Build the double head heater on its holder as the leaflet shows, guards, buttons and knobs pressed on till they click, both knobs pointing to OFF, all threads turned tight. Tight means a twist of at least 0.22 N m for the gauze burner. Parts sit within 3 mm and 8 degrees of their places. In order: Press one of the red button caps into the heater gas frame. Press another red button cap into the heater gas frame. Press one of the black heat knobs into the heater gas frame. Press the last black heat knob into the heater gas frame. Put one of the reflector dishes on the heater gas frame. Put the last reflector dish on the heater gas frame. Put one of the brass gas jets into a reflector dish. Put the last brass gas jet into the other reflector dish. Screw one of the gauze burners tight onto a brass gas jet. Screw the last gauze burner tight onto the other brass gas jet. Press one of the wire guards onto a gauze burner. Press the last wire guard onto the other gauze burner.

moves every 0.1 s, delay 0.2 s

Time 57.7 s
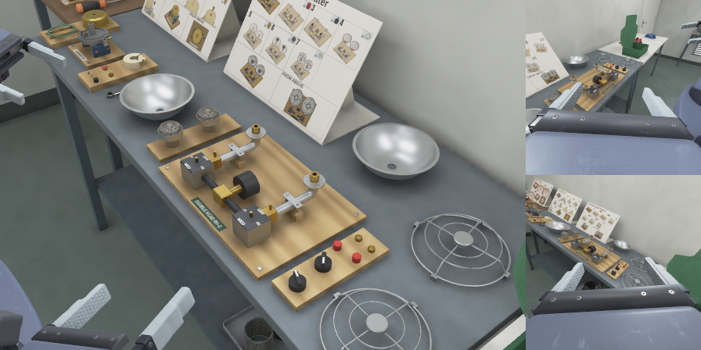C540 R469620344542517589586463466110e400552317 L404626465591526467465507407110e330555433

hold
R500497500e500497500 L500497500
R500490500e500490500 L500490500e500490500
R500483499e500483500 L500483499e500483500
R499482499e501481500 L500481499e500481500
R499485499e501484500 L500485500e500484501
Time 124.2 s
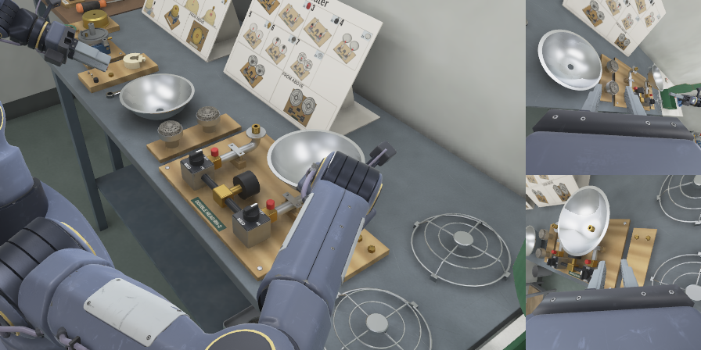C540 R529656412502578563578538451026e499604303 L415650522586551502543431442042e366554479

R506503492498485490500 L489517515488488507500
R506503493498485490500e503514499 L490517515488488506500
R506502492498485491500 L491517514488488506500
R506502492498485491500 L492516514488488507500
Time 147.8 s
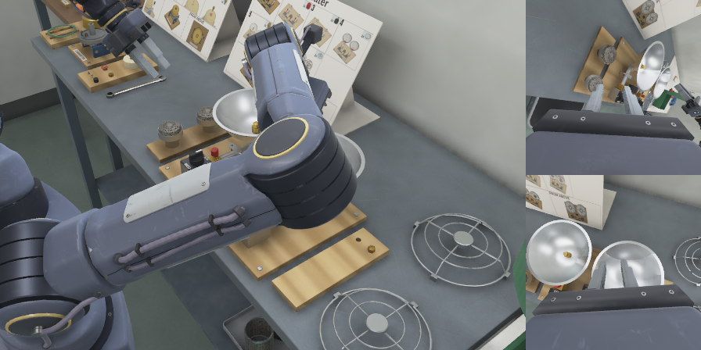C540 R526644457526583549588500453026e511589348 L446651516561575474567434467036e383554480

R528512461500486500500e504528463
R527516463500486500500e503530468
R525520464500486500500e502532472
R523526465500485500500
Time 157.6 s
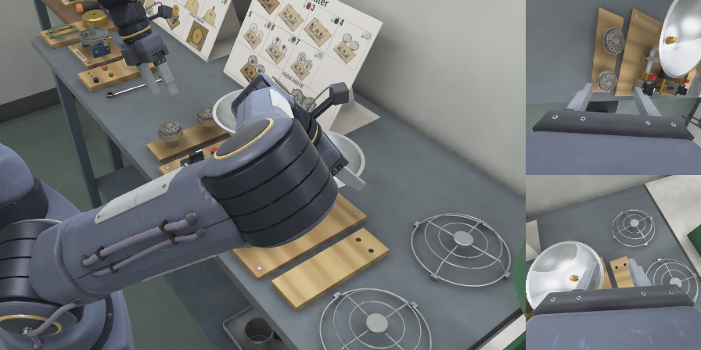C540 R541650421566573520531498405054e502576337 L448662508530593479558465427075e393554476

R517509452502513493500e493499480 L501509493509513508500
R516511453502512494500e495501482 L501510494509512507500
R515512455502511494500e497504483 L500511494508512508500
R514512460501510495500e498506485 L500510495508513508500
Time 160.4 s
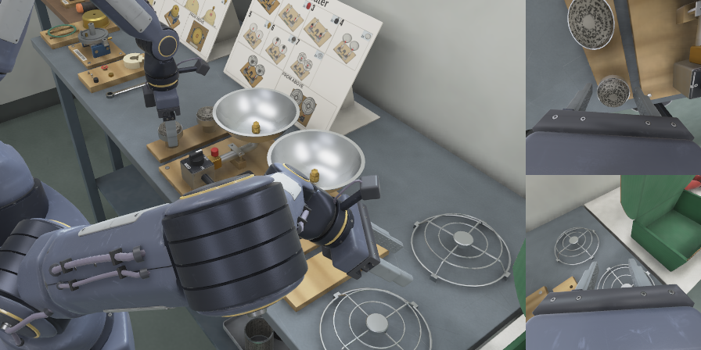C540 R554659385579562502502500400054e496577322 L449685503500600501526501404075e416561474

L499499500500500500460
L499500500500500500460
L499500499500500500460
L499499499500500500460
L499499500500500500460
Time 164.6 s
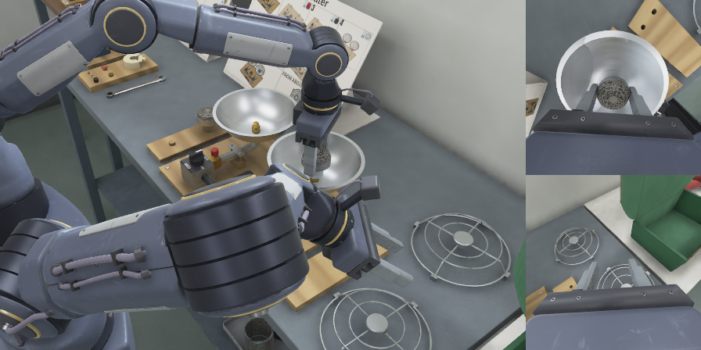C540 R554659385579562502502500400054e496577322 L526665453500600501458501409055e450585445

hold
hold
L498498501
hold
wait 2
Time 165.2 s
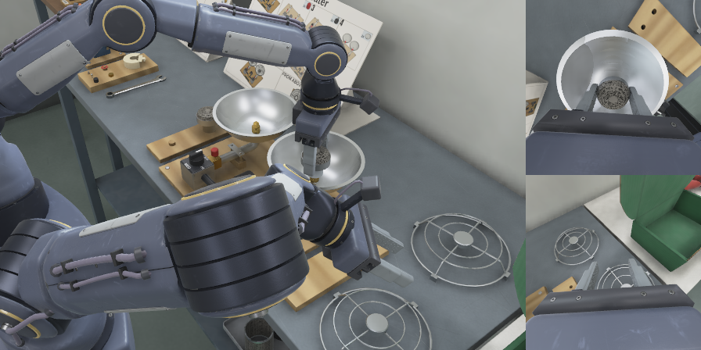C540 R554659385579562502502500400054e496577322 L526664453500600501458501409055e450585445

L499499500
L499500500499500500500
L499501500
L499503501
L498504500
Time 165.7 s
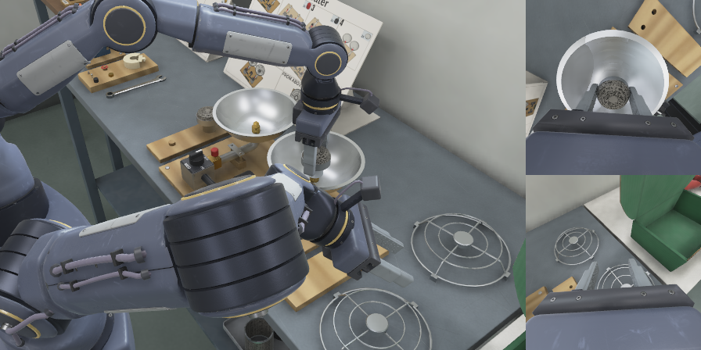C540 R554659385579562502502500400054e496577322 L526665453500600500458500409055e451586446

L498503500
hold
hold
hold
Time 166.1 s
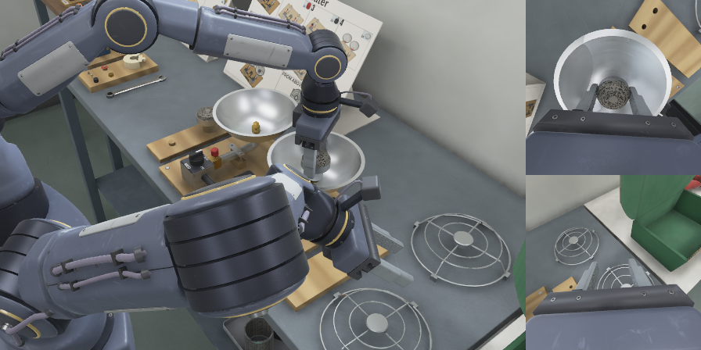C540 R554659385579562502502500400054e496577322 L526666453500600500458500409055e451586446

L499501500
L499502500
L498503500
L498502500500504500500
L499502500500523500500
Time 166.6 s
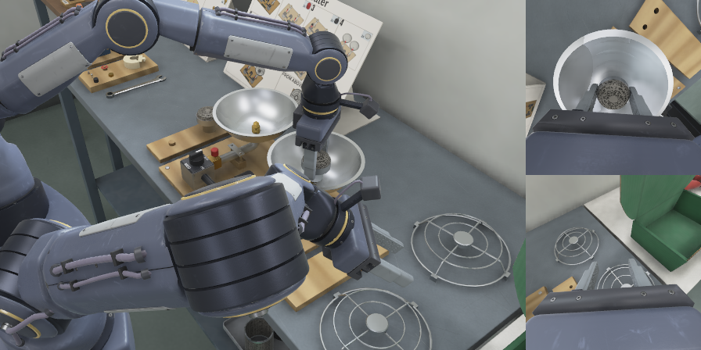C540 R554659385579562502502500400054e496577322 L526667453500600501458500409055e451586446

L499502500500543500500
L499502500500552500500
L499502500500553500500
L499502499500555500500
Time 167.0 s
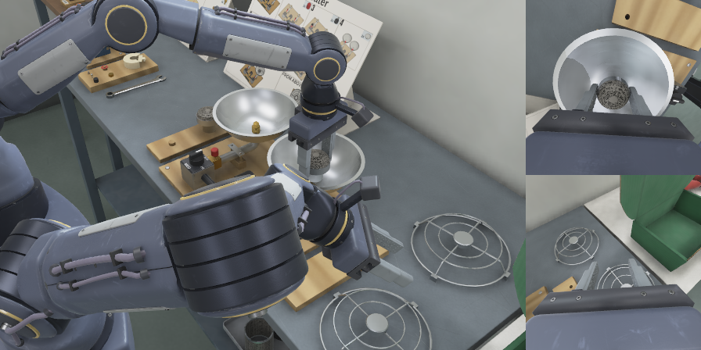C540 R554659385579562502502500400054e496577322 L526667453500600501418500442055e451587448

L499502499500555500500
L499502499500554501500
L498502499500554501500
L498502499500554501500
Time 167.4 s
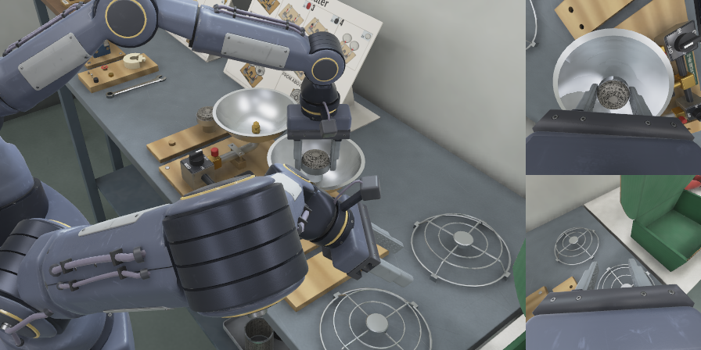C540 R554659385579562502502500400054e496577322 L526667453500600501402500521055e450587452

L498502499500554501500e501507511
L498501499500554501500
L498501499500555501500
L498501499500554501500
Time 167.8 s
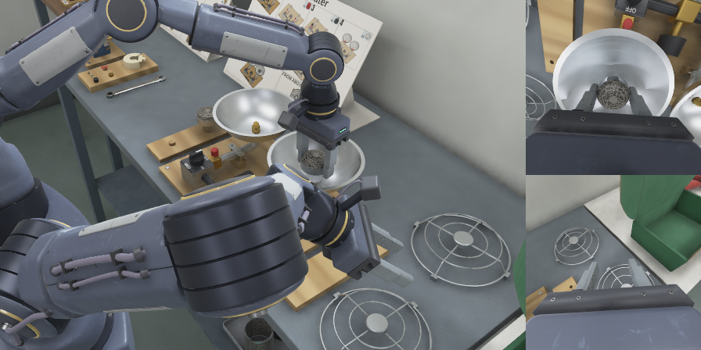C540 R554659385579562502502500400054e496577322 L526667453501600500448500585055e450588456

L498501499501555501500
L498501499501555501500
L498501500501555501500
L498501500501555501500
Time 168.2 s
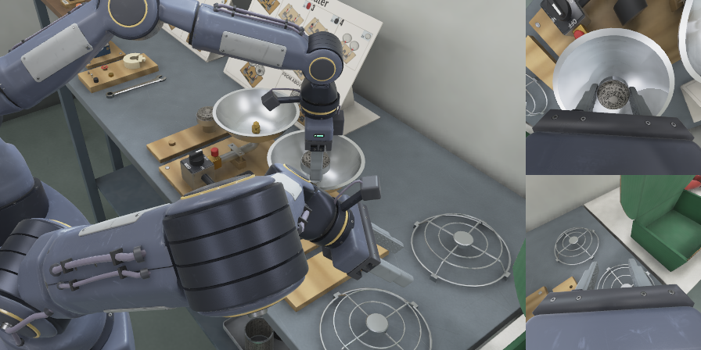C540 R554659385579562502502500400054e496577322 L526667453500600500526500597055e450590460

L499501500501554500500
L499501500501554500500
L499501500501554500500
L499501500500554500500
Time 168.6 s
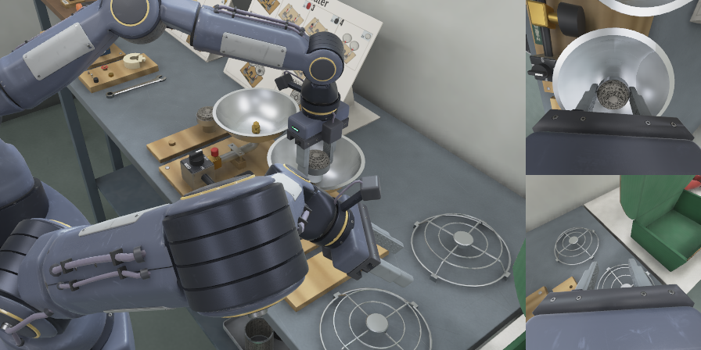C540 R554659385579562502502500400054e496577322 L526668453500600500588500547055e450592462

L499501500500555500500
L499501500500554500500e501509507
L499501500500554500500
L499500500500554500500
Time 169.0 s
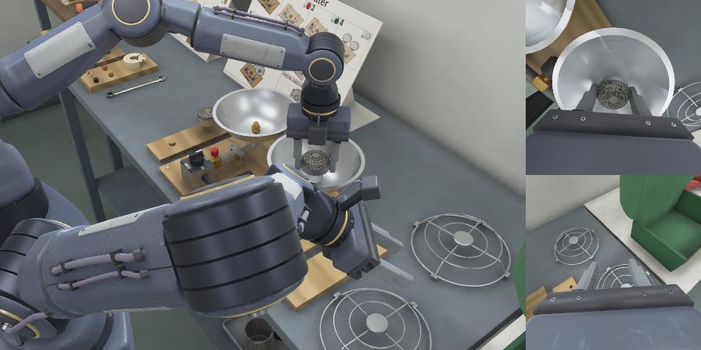C540 R554659385579562502502500400054e496577322 L526668453500600500595500468055e450595465

L499500500500554500500
L499500500500554500500
L499501500500551500511
L499500500500532500500
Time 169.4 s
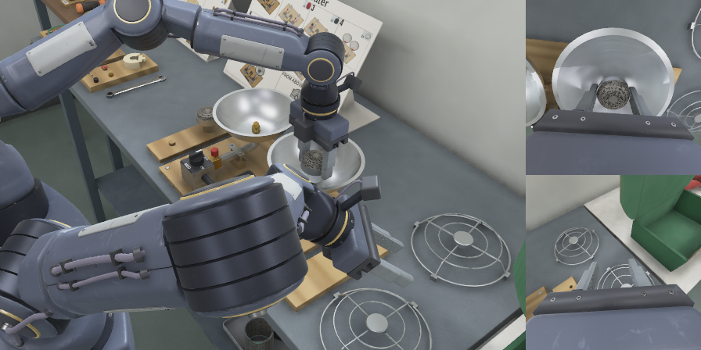C540 R554659385579562502502500400054e496577322 L526668453500600500542500409055e450596467

L499500500500511500500
hold
hold
L498500500
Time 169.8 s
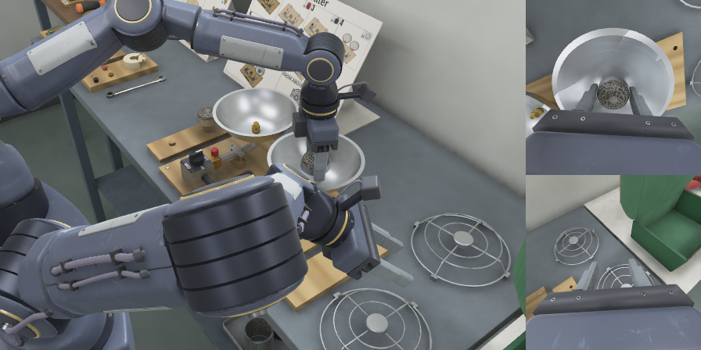C540 R554659385579562502502500400054e496577322 L526668453500600500515500401066e450597467

hold
hold
L498500501
hold
hold
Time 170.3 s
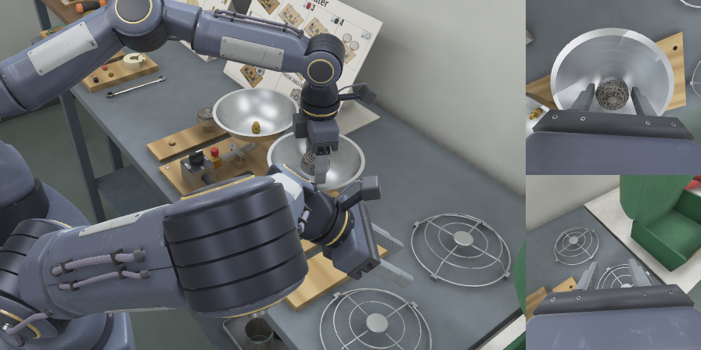C540 R554659385579562502502500400054e496577322 L526668453500600500515500401066e450597467

hold
L499499500500479500500
L499499500500458500500
L498499499500451500500e501499497
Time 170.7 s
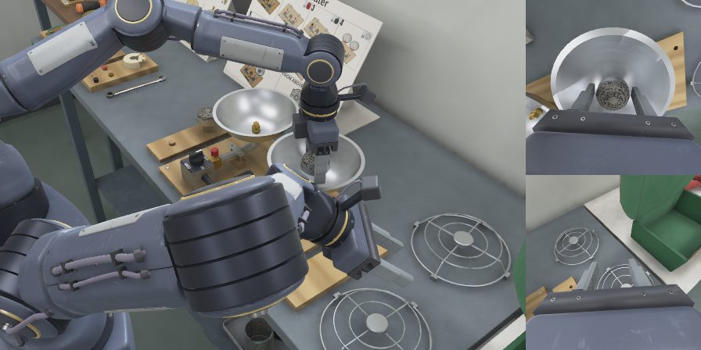C540 R554659385579562502502500400054e496577322 L526668453500600500527500404066e450597467

L498499500500449500500
L498499500500450500500
L499499500500450499500
L499499499500451499500
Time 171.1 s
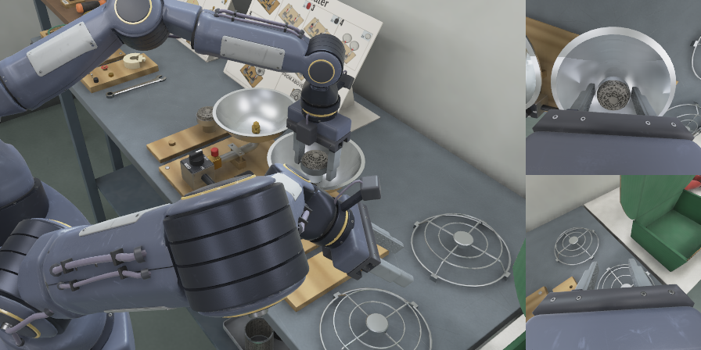C540 R554659385579562502502500400054e496577322 L526668453499600500586501449066e450595465

L498499500500449500500
L498499500500449500500
L499499501500450500500
L499499501500451500500
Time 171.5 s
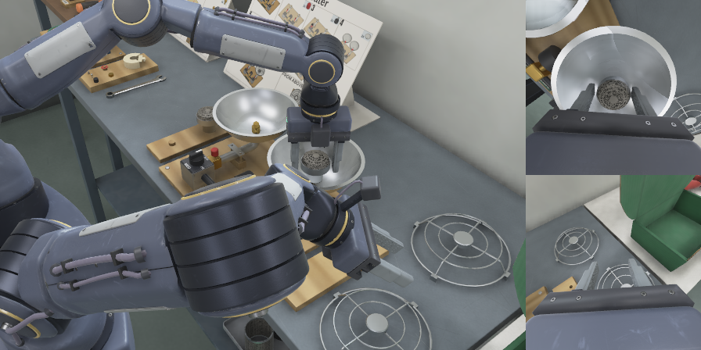C540 R554659385579562502502500400054e496577322 L526668453500600500597500523066e450593463

L498499500500451500500
L498499500500450500500
L498499500500450500500e501500496
L499499500500450499500
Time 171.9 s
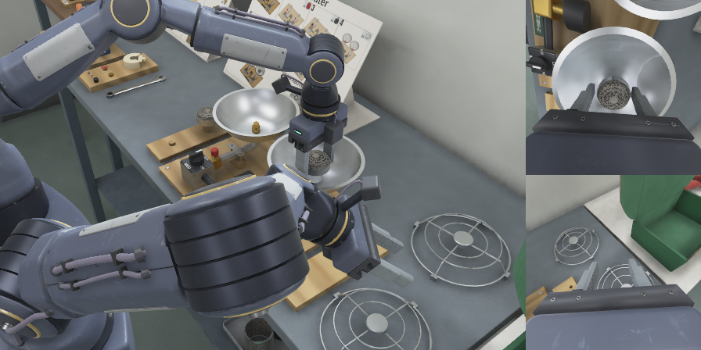C540 R554659385579562502502500400054e496577322 L526668453500600500555500583066e450591460

L498499500500451499500
L498499500500450500500
L499499500500449500500
L499499500500451500500
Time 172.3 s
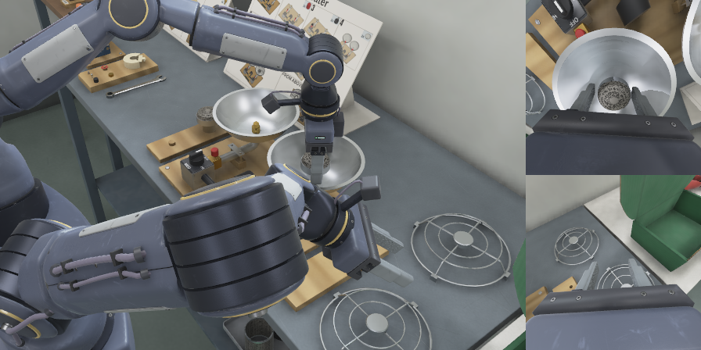C540 R554659385579562502502500400054e496577322 L526668453500600500482500598066e450590458

L498499500500450500500
L498499501500450499500
L499499500500451499500
L499499500500449500500
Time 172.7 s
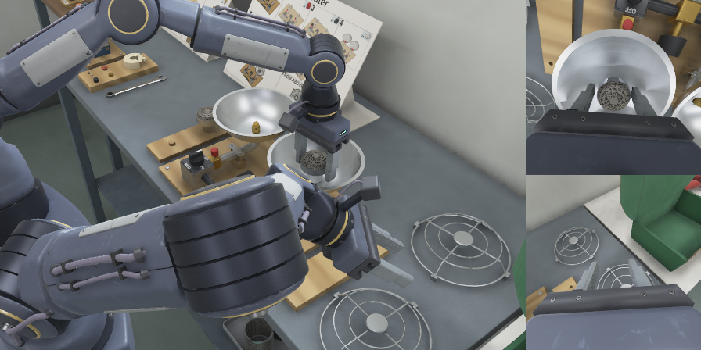C540 R554659385579562502502500400054e496577322 L526668453500600501420500560066e450588454

L498500500500453500500
L498499500500471499500
L498499501
hold
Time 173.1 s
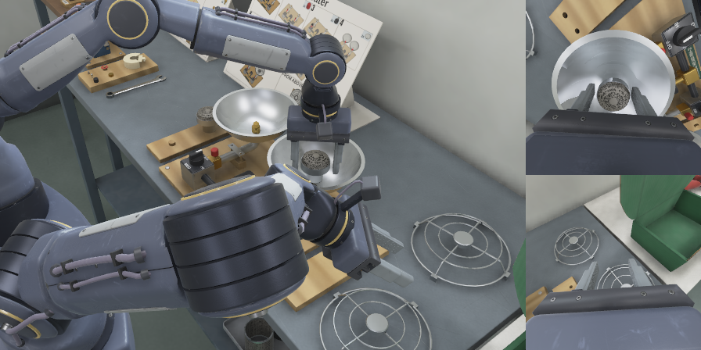C540 R554659385579562502502500400054e496577322 L526668453500600501400500501066e450587451

L499499501500500500483
L499499500
hold
hold
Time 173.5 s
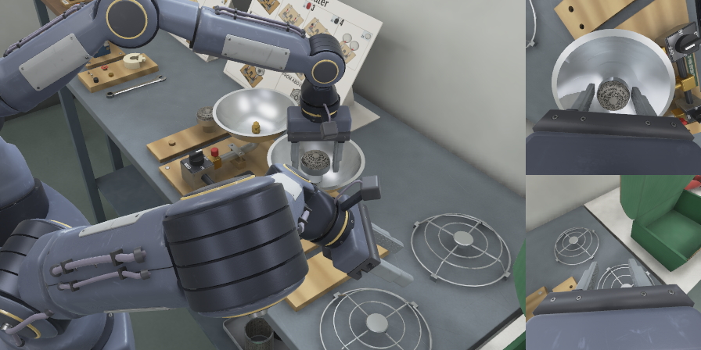C540 R554659385579562502502500400054e496577322 L526668453500600501400500499058e451587451

hold
hold
L498499500500522500493
L498499500500543500504
L499499500500549500500
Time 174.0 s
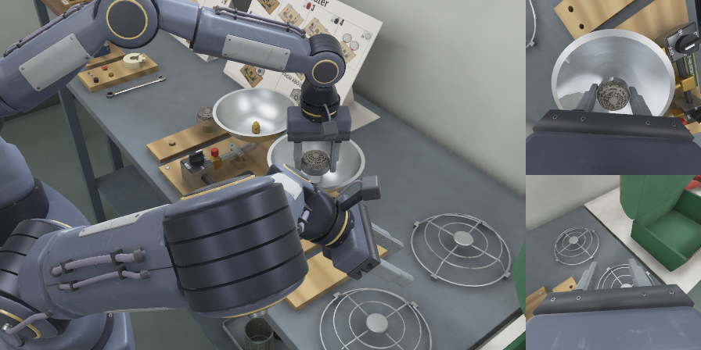C540 R554659385579562502502500400054e496577322 L526668453500600501401500512055e450587451

L499499500500550500500
L499499500500551500500e501507511
L499499500500550501500
L499499500500551501500
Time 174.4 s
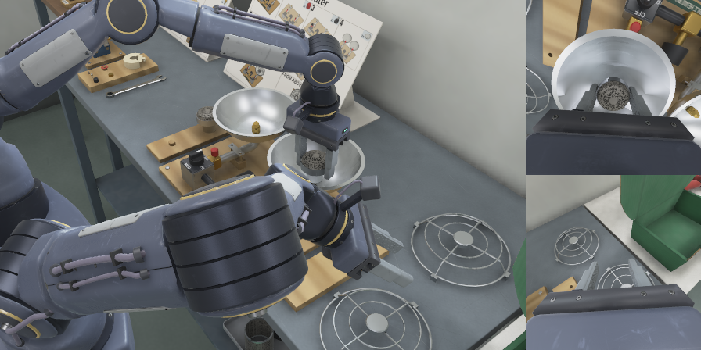C540 R554659385579562502502500400054e496577322 L526668453500600500436500577055e450589456

L499499500500550500500
L499499500500550500500
L499499499500550500500
L499499499500550500500
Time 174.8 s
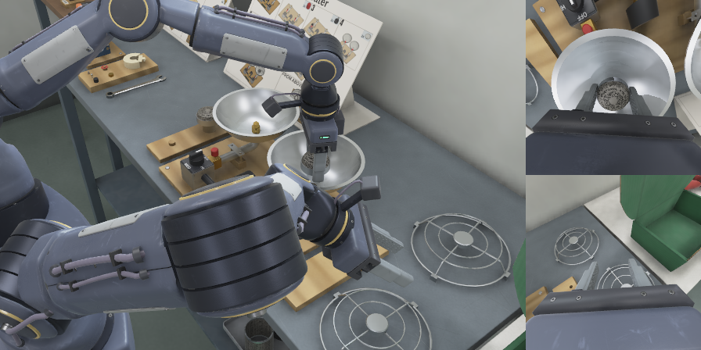C540 R554659385579562502502500400054e496577322 L526668453500600500517500599055e450590459

L499499499500549500500
L499499499500550500500
L499499499500551500500
L499499499500550500500
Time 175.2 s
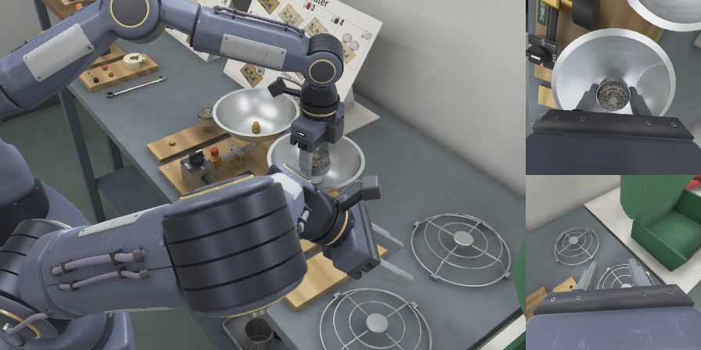C540 R554659385579562502502500400054e496577322 L526668454500600500574500567055e450592461

L499499499500551500500
L499499498500550500500
L499498498500550500500
L498498498500550500500
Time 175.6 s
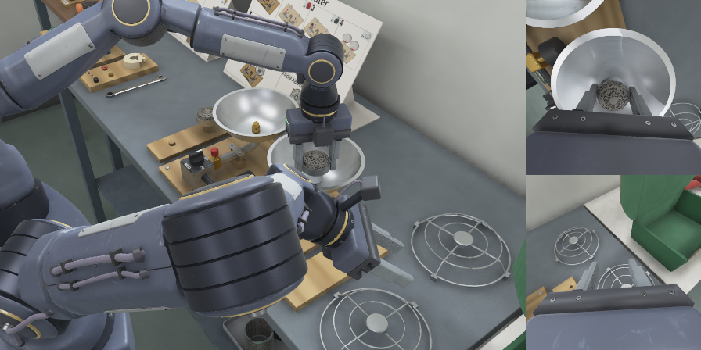C540 R554659385579562502502500400054e496577322 L526668454500600501600500498055e450594464

L498498498500550501500e500508506
L498498499500551501500
L498498499500550501500
L498498499500550501500
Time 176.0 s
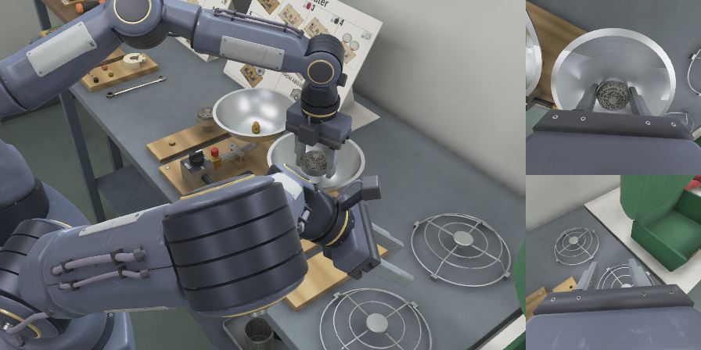C540 R554659385579562502502500400054e496576322 L526668454500600501571500430055e450596466

L498498499500547501511
L498498499500529500500
L498498499500510500500
hold
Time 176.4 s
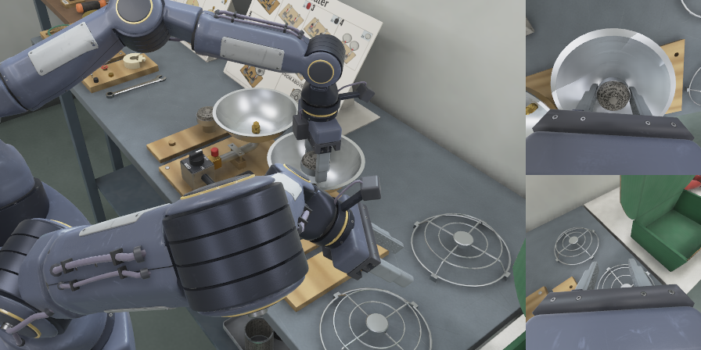C540 R554659385579562502502500400054e496577322 L526669453500600500516500401055e450597468

hold
hold
hold
hold
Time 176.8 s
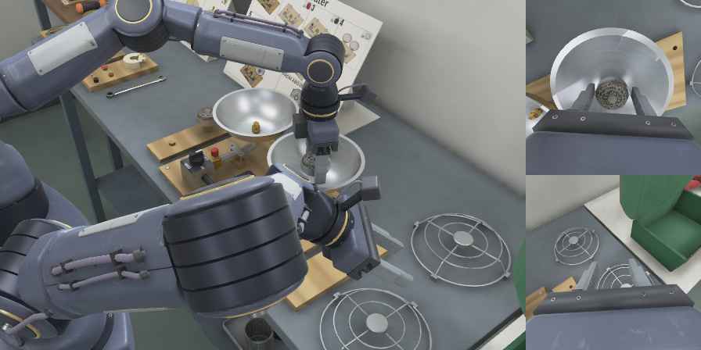C540 R554659385579562502502500400054e496577322 L526668453500600500515500401066e450597467

L498499500500479500500
L498499500500458500500
L498499501500450500500
L498499500500450500500
L499499500500451499500
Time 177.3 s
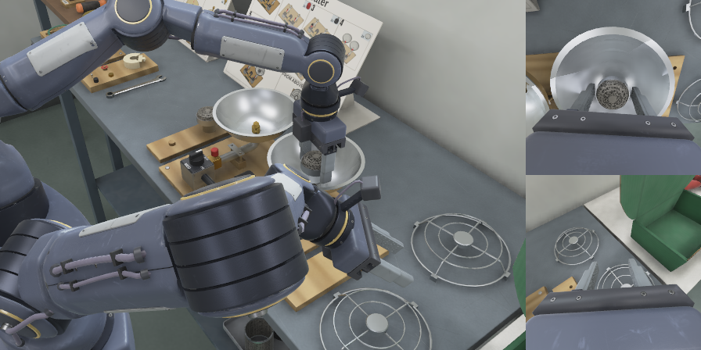C540 R554659385579562502502500400054e496577322 L526668453500600500561500421066e450596466

L499499500501449499500e501499497
L498499501500449500500
L498500500500450500500
L499499500500450500500
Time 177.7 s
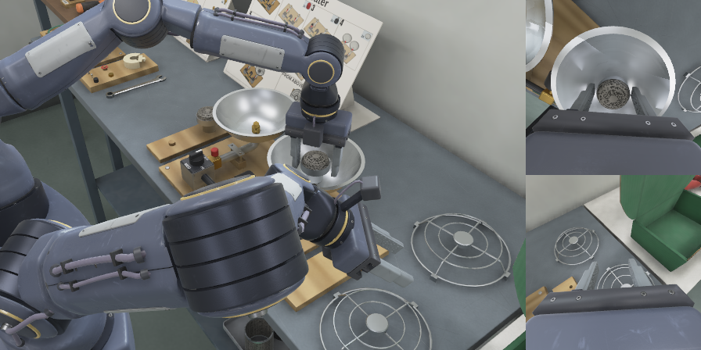C540 R554659385579562502502500400054e496577322 L526668453500600500600500494066e450595465

L499498500500451499500
L498499501500450499500
L498499500500450500500
L499499500500450500500
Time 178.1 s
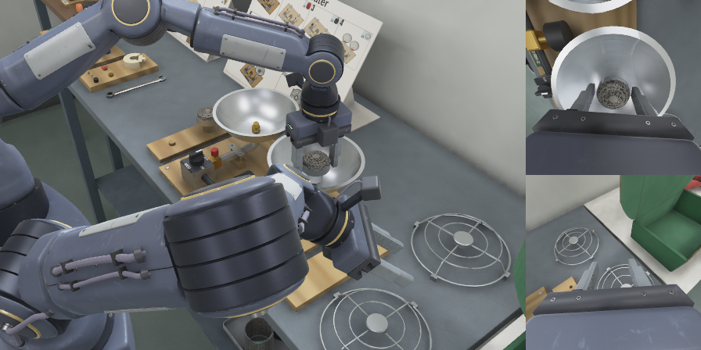C540 R554659385579562502502500400054e496577322 L526668453500600501583499556066e450592462

L499499500500449500500
L498500500500449499500
L498499500500451499500
L498499500500451500500
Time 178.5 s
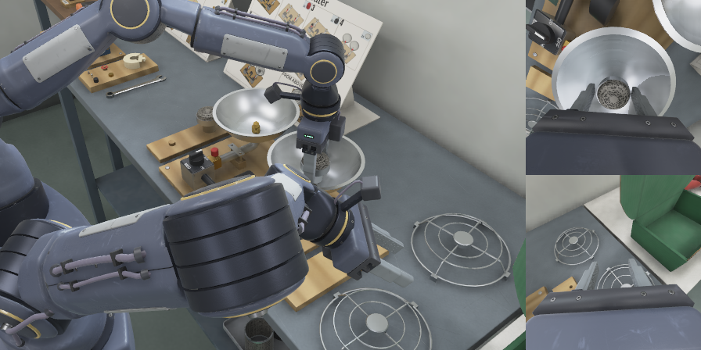C540 R554659385579562502502500400054e496577322 L526668453500600501520499598066e450590459

L499499500500450500500
L499499500500450499500
L498499501500450499500
L498499500500450499500
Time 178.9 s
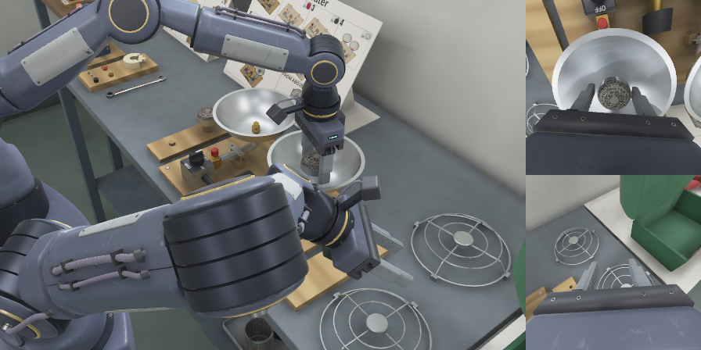C540 R554659385579562502502500400054e496577322 L526668453500600501448499585066e450589455

L499499500500449499500e501501496
L499499500499450500500
L498499501499454500500
L498499500500471499500
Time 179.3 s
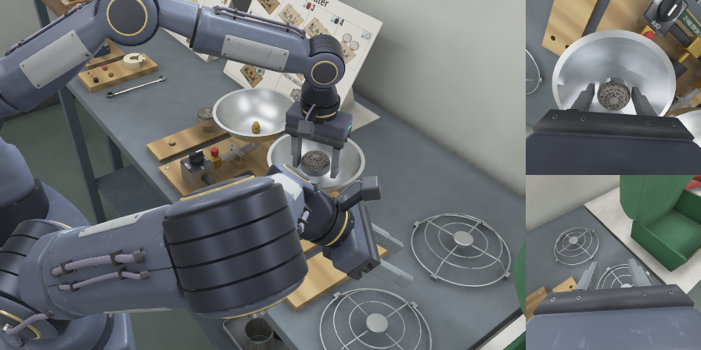C540 R554659385579562502502500400054e496577322 L526668453500600501403500525066e450589453

hold
L498499500500499500500
L499499501500500500483
hold
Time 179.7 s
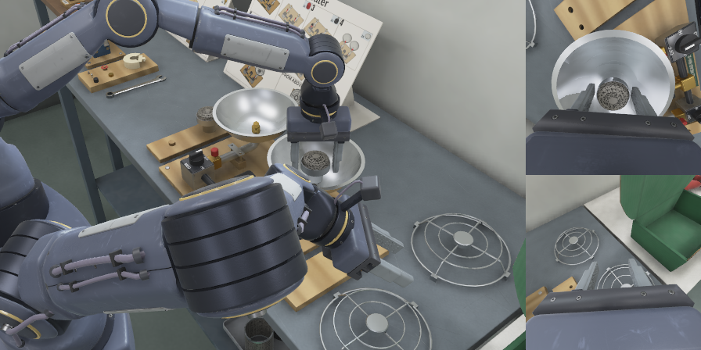C540 R554659385579562502502500400054e496577322 L526668453500600501400500500066e450588452

hold
hold
hold
hold
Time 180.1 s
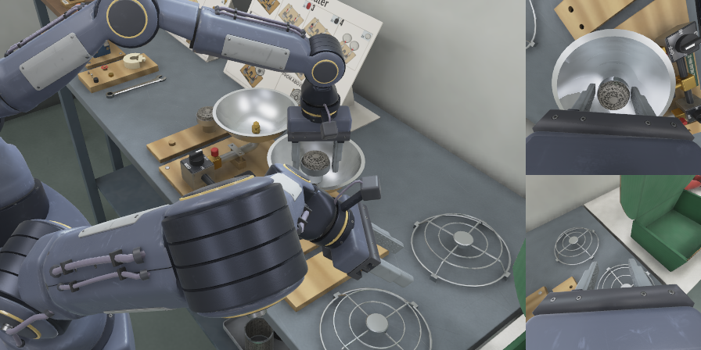C540 R554659385579562502502500400054e496577322 L526668453500600501400500500056e450588452

hold
L498499500500500500493
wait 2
L498499500500521500500
L498499500500542500500
L499499500500549500500
L499499500500550501500
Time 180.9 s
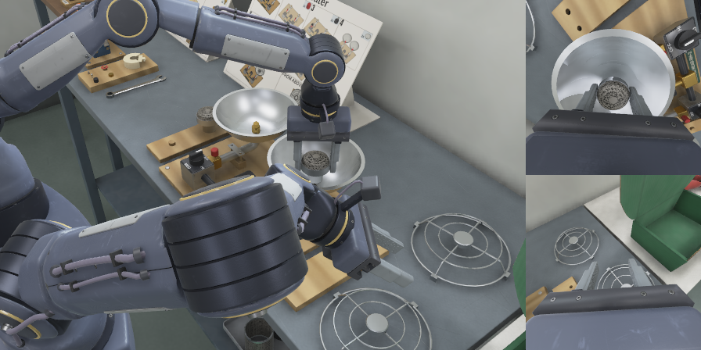C540 R554659385579562502502500400054e496577322 L526668453500600501402500521055e450588453

L499499500500550501500
L499499500500550500500
L499499500500550500500
L499499500501550500500
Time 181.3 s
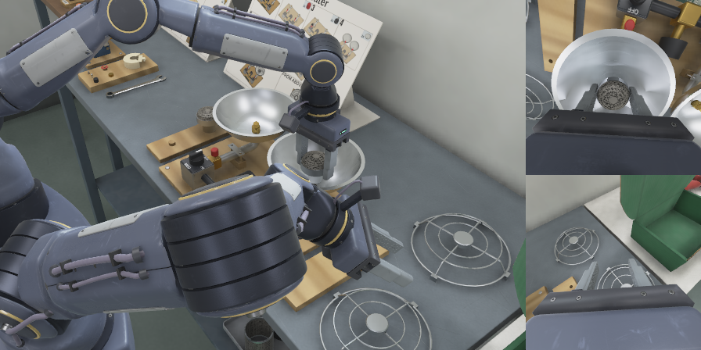C540 R554659385579562502502500400054e496577322 L526668453500600500444500583055e450589457

L499499500501550500500
L499499499501550500500
L499499499501551500500
L499499499501549500500
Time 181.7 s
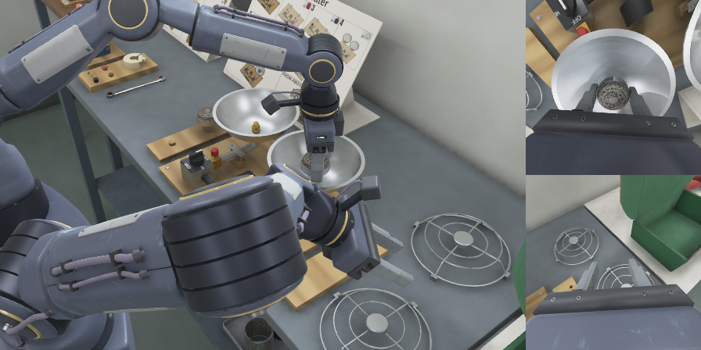C540 R554659385579562502502500400054e496577322 L526668453500600500517500599055e450591460

L499499499501550500500
L499499499500551500500
L499499499500550500500
L499499499500550500500
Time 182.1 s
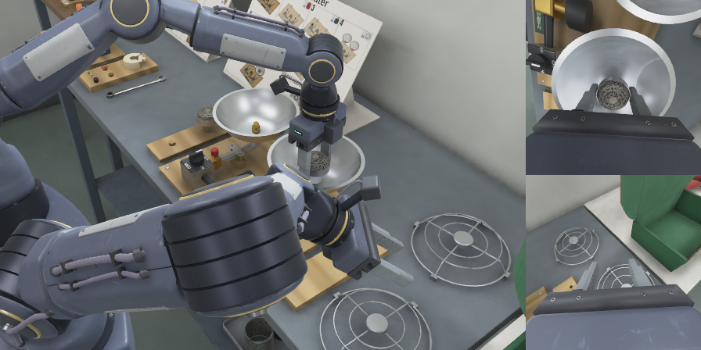C540 R554659385579562502502500400054e496577322 L526668454500600500585500552055e450592462

L499499498500549500500
L499498498500550500500e501507506
L498498498500551500500
L498498498500550501500
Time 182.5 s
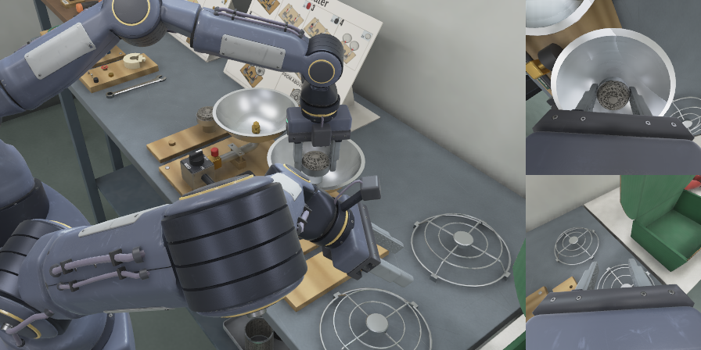C540 R554659385579562502502500400054e496577322 L526668454500600500599500489055e450594465

L498498499500549501500
L498498499500550501500
L498498499500551501500
L498498499500546501511
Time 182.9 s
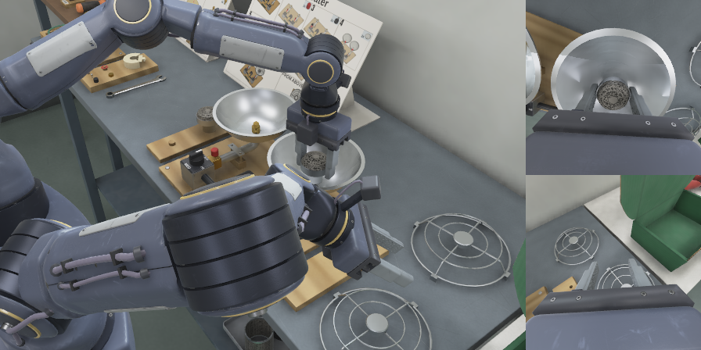C540 R554659385579562502502500400054e496577322 L526668454500600500564500423055e450596467

L498498499500529501500
hold
hold
hold
